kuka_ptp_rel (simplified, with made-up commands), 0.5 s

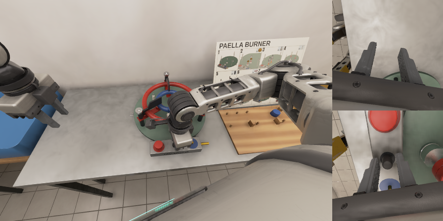R joints 63 47 -90 133 63 -87 3, 278 -135 901, 0 2 -100, 99 -12 -1, 28. L joints 88 47 -85 105 89 -94 124, 435 193 1032, 0 0 -100, 91 -41 0, 38. Torso joints 475. Base. Head -22 52. Camera 110 -28 1342, 58 -23 -78, -37 -93 0

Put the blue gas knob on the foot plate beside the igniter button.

R: PTP_REL {A1 4.04, A2 8.01, A3 4.20, A4 5.36, A5 7.31, A6 -1.78, A7 -6.00}
R: GRIP(55.6)
L: PTP_REL {A1 0.03, A2 -0.03, A3 0.01, A4 0.05, A5 0.01, A6 -0.04, A7 0.07}
